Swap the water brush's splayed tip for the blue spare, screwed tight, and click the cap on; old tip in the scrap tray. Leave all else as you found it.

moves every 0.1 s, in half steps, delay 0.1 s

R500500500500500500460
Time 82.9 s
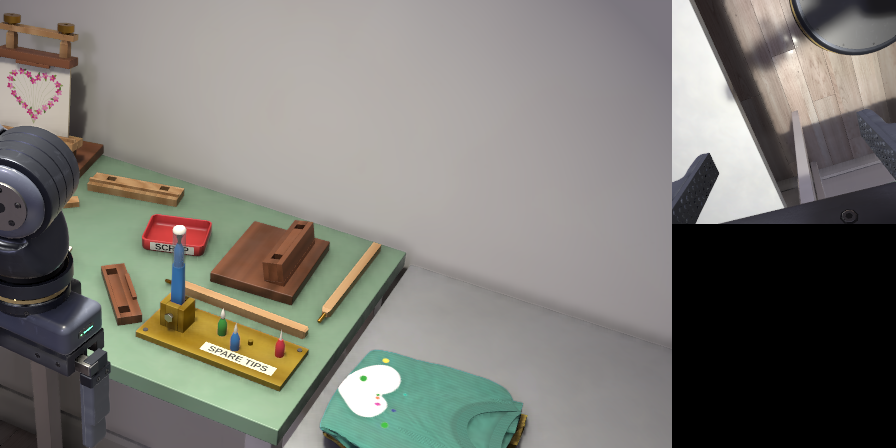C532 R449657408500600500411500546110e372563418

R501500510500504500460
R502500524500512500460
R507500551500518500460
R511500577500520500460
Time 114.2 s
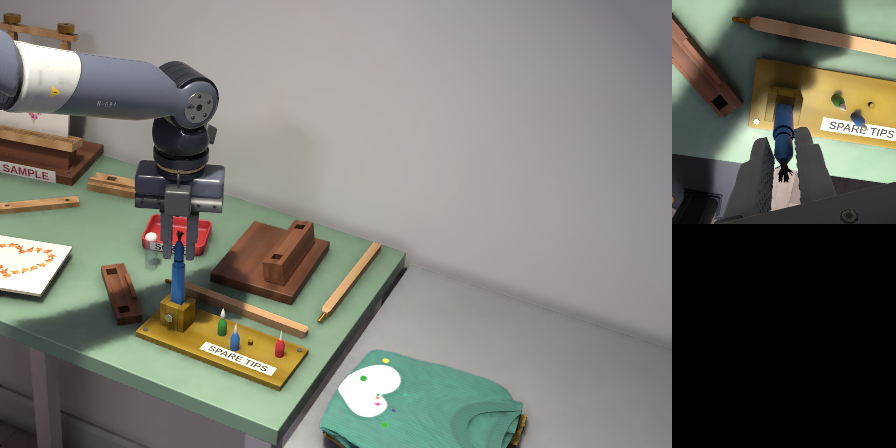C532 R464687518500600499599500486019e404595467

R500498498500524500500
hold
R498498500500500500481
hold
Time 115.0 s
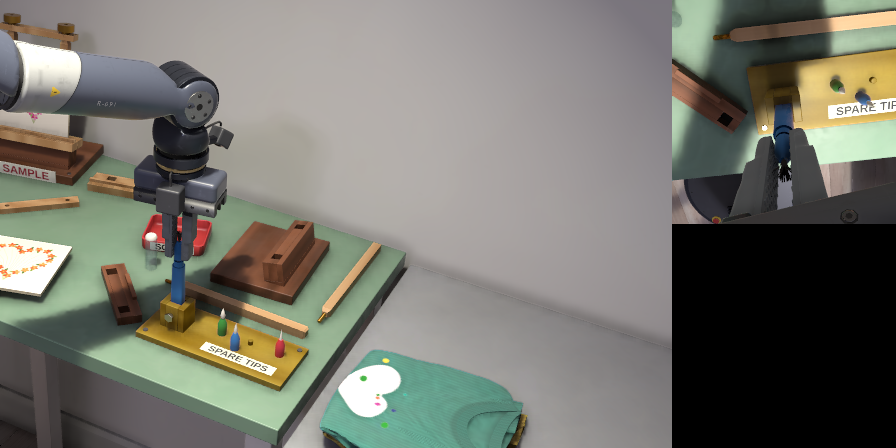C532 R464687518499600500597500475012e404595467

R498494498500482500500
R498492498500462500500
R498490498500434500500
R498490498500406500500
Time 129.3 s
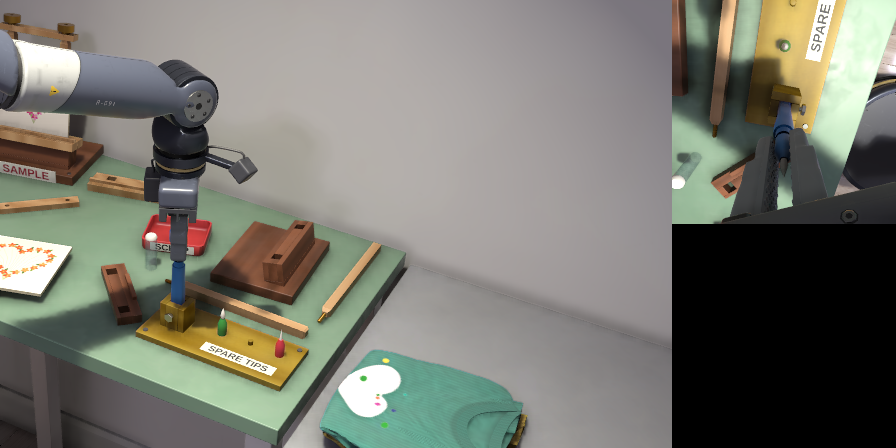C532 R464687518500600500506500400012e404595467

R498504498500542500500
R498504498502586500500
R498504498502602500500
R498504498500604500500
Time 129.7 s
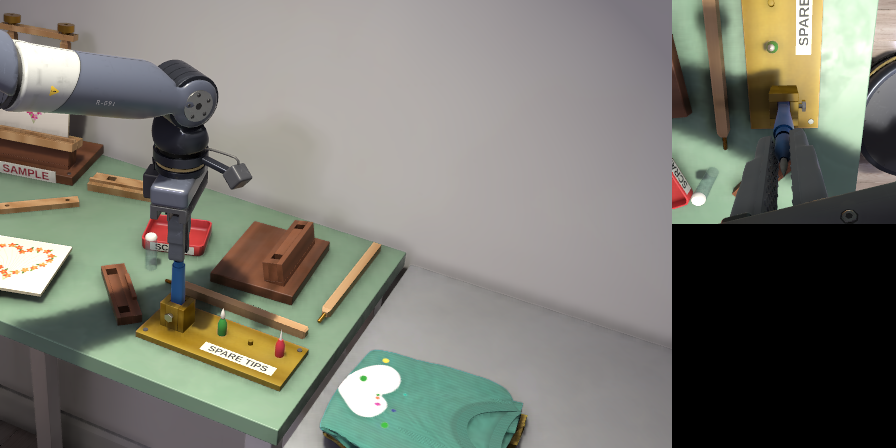C532 R464687518500600500476500403012e404595467

R498504498500604500500
R498504498500604500500
R498504498500606500500
R498504498502606500500
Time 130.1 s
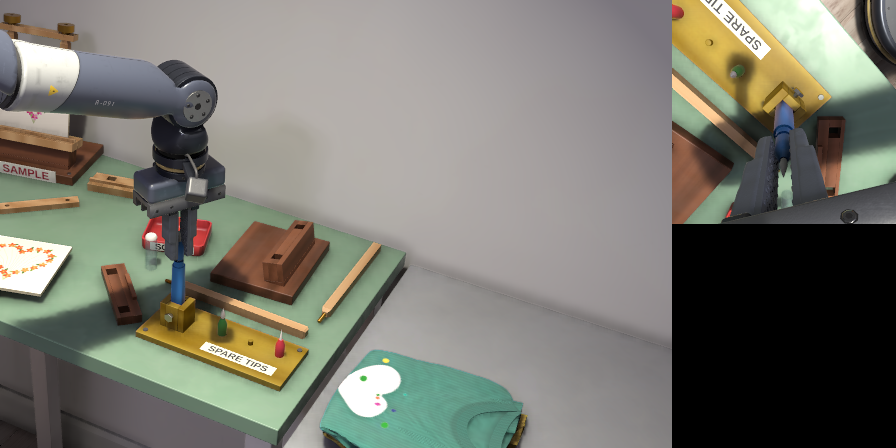C532 R464687518500600500415500447012e404595467

R498504498502604500500
R498504498500604500500
R498502498500604500500
R498502498500606500500
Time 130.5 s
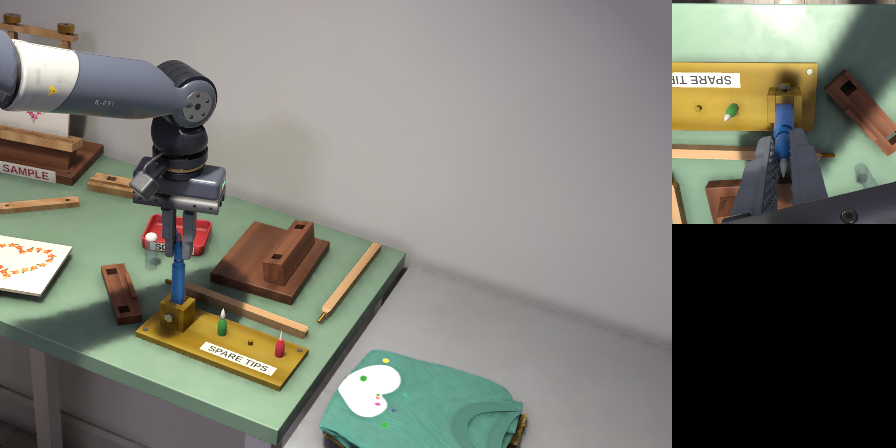C532 R464687518500600500405500532012e404595467

R498502498500604500500
R498502498502604500500
R498502498502604500500
R498502498500606500500
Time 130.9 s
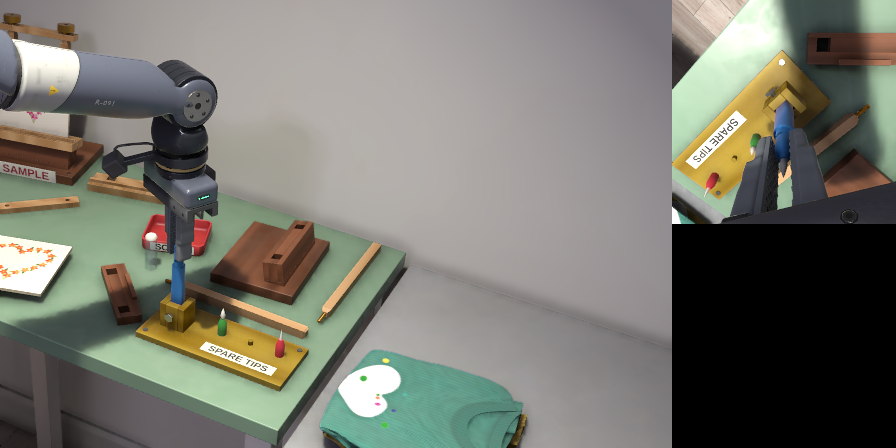C532 R464687518500600500455500589012e404595467

R498502498500604500500
R498502498502604500500
R498502498500604500500
R498502498500606500500
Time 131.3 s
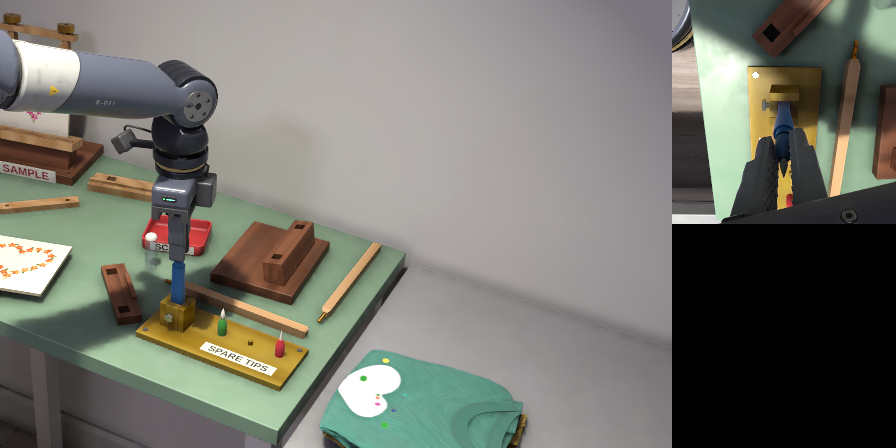C532 R464687518500600500521500598012e404595467

R498502498502604500500
R498502498500604500500
R498502498500604500500
R498502498500602500500
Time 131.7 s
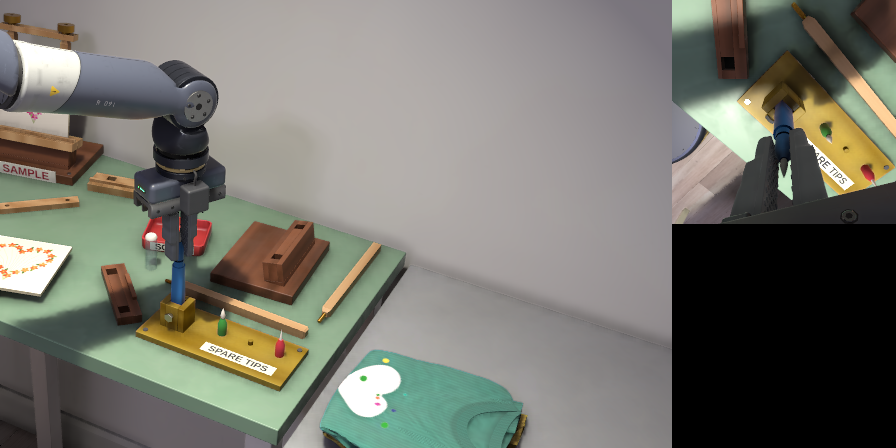C532 R464687518500600499589500546012e404595467

R498502498500606500500
R498502498502604500500
R498502498502606500500
R498502498500598500500
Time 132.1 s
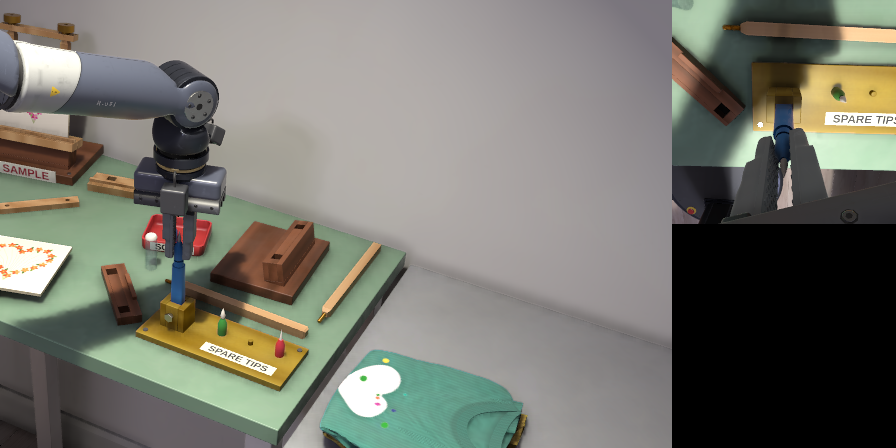C532 R464687518499600500598500481012e404595467

R498502498500560500500
R498502498500522500500
hold
hold
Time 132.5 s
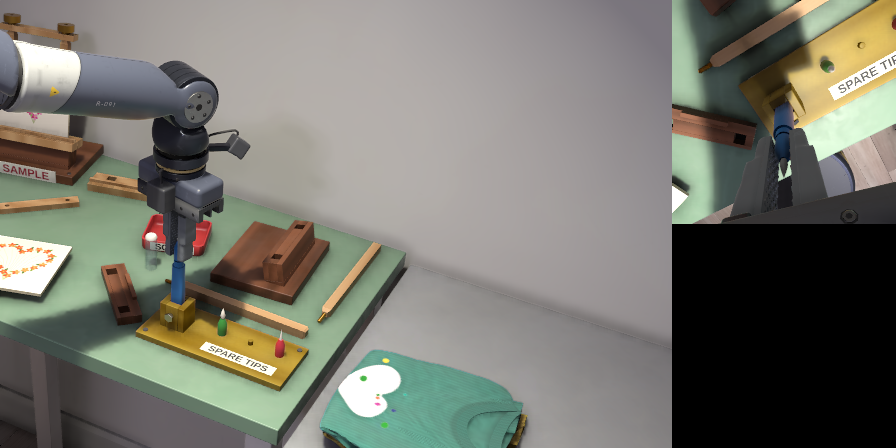C532 R464687518500600500578500438012e404595467

R498502498500500500510
R498502498500500500507
hold
hold
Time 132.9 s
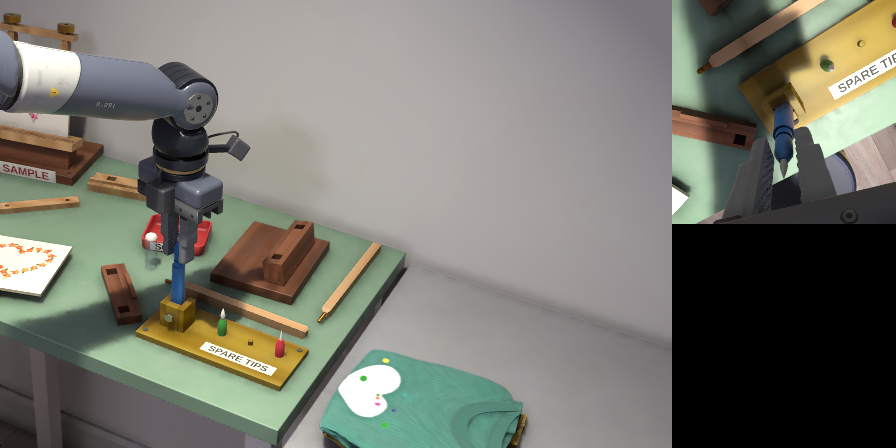C532 R464688518500600500578500438019e404595467

R498498498500492500500
R498498498500454500500
R498498500500412500500
R500498500500392500500
